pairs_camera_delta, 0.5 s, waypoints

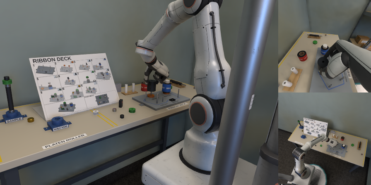R 80 -64 1269, -25 69 68, 91 -8 41, 28, tips 20 32 176, 22 100 178, 9 64 89, -14 61 79, -31 60 72. Base. Camera 450, 5 -95 -32

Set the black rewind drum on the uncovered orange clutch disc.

position x=-2 y=+30 z=+10 rotation rx=+0.1 ry=+0.0 rz=+0.0 grip=-15 thumb thumb_x=+2 thumb_y=+23 thumb_z=-5 index index_x=+2 index_y=-24 index_z=-6 middle middle_x=+0 middle_y=+0 middle_z=+0 ring ring_x=+0 ring_y=+0 ring_z=+0 little little_x=+1 little_y=+0 little_z=+0 | base forward=+0 left=+0 turn_left=+0.0
